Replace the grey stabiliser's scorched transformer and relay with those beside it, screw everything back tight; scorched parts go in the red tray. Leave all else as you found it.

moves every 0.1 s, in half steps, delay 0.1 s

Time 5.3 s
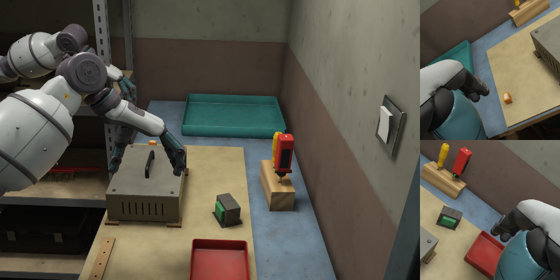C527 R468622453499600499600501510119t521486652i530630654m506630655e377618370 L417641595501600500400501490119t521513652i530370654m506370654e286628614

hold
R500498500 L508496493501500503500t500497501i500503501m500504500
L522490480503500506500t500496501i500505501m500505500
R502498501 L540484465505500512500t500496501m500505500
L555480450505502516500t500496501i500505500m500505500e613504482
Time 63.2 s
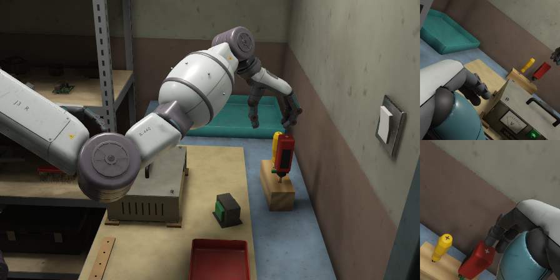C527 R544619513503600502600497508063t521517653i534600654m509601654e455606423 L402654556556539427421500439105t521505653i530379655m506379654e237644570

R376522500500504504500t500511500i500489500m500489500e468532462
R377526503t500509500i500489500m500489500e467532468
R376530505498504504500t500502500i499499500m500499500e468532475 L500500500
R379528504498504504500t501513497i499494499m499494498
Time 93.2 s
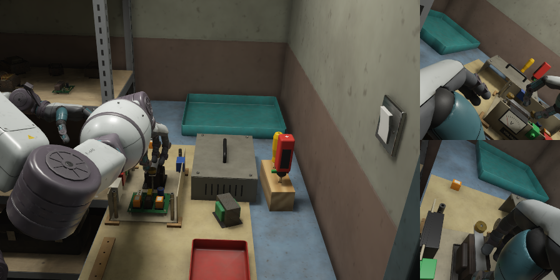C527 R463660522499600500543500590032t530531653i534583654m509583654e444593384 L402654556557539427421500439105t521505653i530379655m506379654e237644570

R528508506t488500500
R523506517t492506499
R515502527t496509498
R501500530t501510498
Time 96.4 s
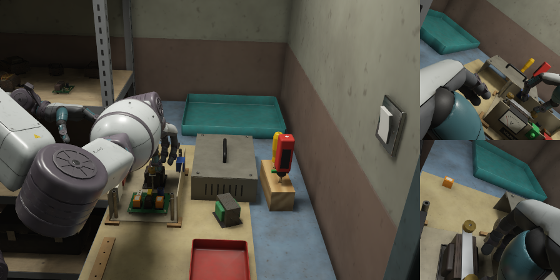C527 R469661525499600500543500590031t518532653i534583654m509583654e445594387 L402654556557539427421500439105t521505653i530379655m506379654e237644570

R472500519t505504500
R464500503t504500500
R473500487t500497501
R482500479t498495501
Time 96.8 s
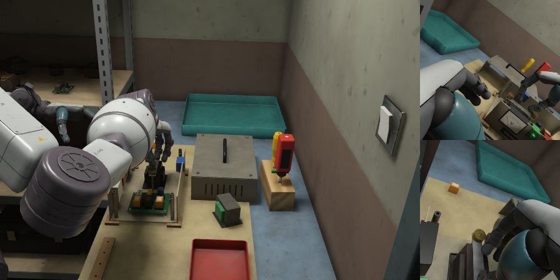C527 R463660528500600500543500590024t523539652i534583654m509583654e446597390 L402654556557539427421500439105t521505653i530379655m506379654e237644570

R491502475t497492501
R501504473t496489502
R512504475t494489502
R517504477t492488502
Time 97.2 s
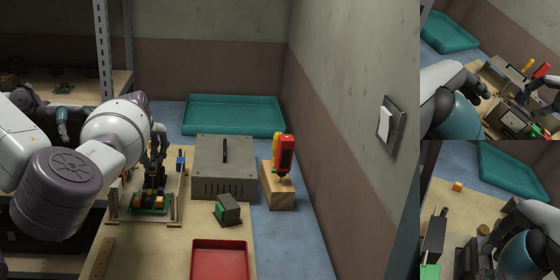C527 R461660524500600501543500590024t527539652i534583654m509583654e444595385 L402654556557539427421500439105t521505653i530379655m506379654e236644570

R513508480t490490501
R506510481t490495500
R499508486
R493502487t501504499
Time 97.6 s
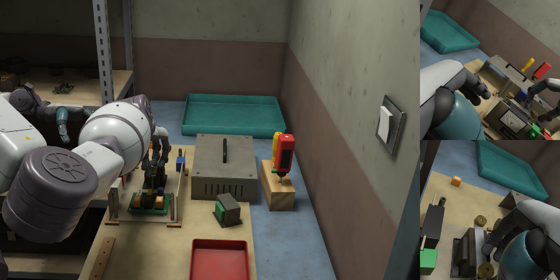C527 R463661519500600500543500590036t518527654i534583654m509583654e443593382 L402654556556539427421500439105t521505653i530379655m506379654e237644570

Rt504506499
hold
hold
Rt501502500i500497500m500497500
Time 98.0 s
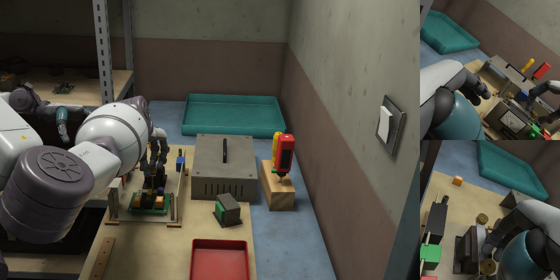C527 R461661518500600500543500590031t521532653i534583654m509583654e442592380 L402654556557539427421500439105t521505653i530379655m506379654e237644570

Rt501503500i500496500m500496500
Rt500503500
Rt500503500i500496500m500496500
Rt500503500i500496500m500496500
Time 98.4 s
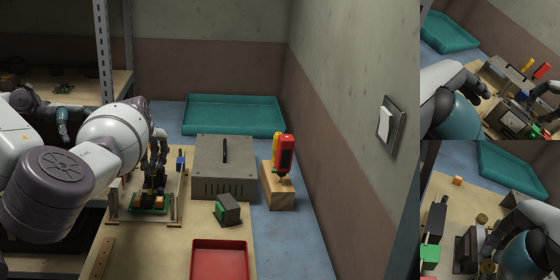C527 R462661518500600500543500590024t521535653i534579654m509580654e442592380 L402654556557539427421500439105t521505653i530379655m506379654e237644570

Rt500503500i500496500m500496500
Rt500503500i499496500m500496500
Rt500500501i500496500m500496500
Rt500498500i499500500m500496500
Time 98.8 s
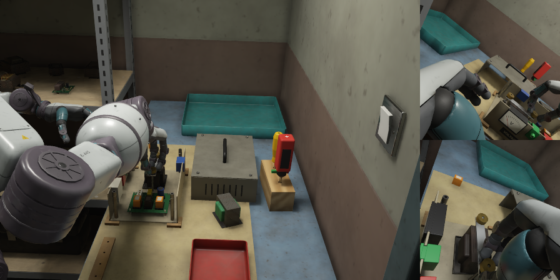C527 R462661518500600500543500590018t521537653i534575655m509575654e442592380 L402654556557539427421500439105t521505653i530379655m506379654e237644570

Rt500503500i500499500m500499500
Rt501510498i499497499m500498499
Rt501513497i499495498m500497498
R500500500500494500500i499495498
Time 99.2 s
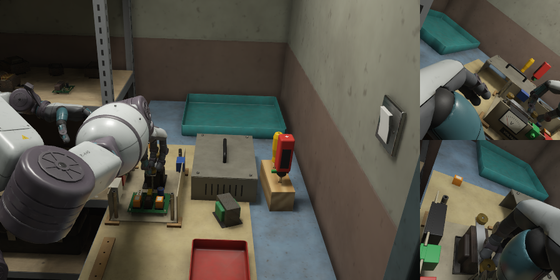C527 R462661518500600500543500590016t522538653i534574655m509574654e442592380 L402654556557539427421500439105t521505653i530379655m506379654e237644570

R500498500500482500500t501512497i499493498m500495498
R500494500500474500500
R500490500500472500500t501512497m499494498
R500484500500480500500t501514496i499492497m499493497
